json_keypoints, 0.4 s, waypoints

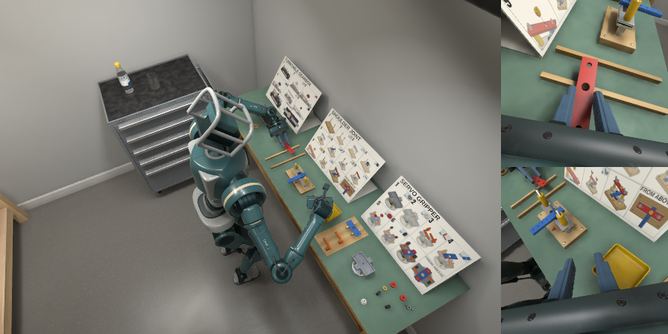R 398 -253 145, 35 61 -71, 86 -51 -1, 30. L 482 196 32, 6 -80 -59, -100 -9 1, 27. Base. Camera -142 -837 1427, 21 56 -80, 90 -43 -6
{"right": {"points": [356.1, -326.8, 229.6, 377.1, -240.8, 144.9, 419.8, -266.1, 144.3]}, "left": {"points": [474.1, 292.9, 103.0, 458.5, 194.3, 32.3, 505.0, 198.3, 31.9]}, "base": [0.0, 0.0, 0.000]}

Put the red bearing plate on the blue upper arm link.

{"right": {"points": [356.0, -326.8, 229.7, 377.0, -240.8, 144.9, 419.7, -266.1, 144.4]}, "left": {"points": [458.1, 241.7, 180.2, 453.5, 146.7, 106.2, 473.5, 148.0, 106.0]}, "base": [-0.2, -0.1, 0.000]}
